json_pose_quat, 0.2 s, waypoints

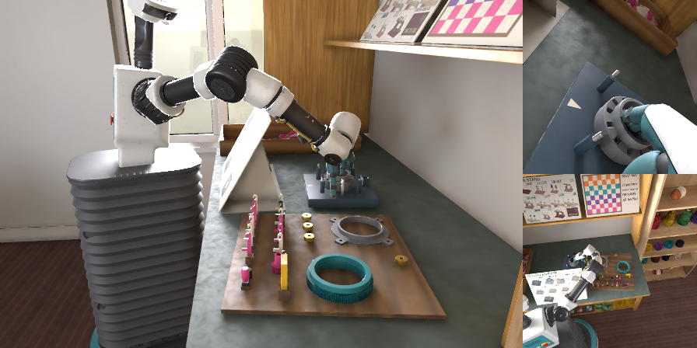R 504 -414 58, 0 1 -100, 50 87 1, 96, tips 15 -12 123, 19 122 116, 4 98 125, -12 99 122, -37 121 88. Base. Camera -59 -1308 477, 33 88 -34, 93 -36 -2
{"arm": {"position": [0.504, -0.414, 0.058], "rotation": [0.001, -0.259, -0.966, -0.004], "gripper": 0.096, "thumb": [0.015, -0.012, 0.123], "index": [0.019, 0.122, 0.116], "middle": [0.004, 0.098, 0.125], "ring": [-0.012, 0.099, 0.122], "little": [-0.037, 0.121, 0.088]}, "base": [0.000, 0.000, 0.000]}

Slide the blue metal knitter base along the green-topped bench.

{"arm": {"position": [0.488, -0.428, 0.055], "rotation": [-0.001, -0.253, -0.967, 0.003], "gripper": 0.092, "index": [0.028, 0.119, 0.118], "middle": [0.004, 0.085, 0.125], "ring": [-0.013, 0.088, 0.123]}}
